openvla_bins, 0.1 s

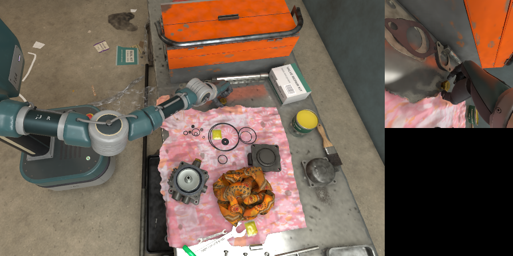R 127 -117 981, 45 49 74, 31 -87 39, 21, tips 15 22 124, 15 72 125, 7 44 74, -10 40 66, -21 40 59. Camera 862, 2 -41 -91

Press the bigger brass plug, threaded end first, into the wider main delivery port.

128 128 128 128 128 128 54 128 128 128 128 128 128 128 128 128 128 128 128 128 128 128
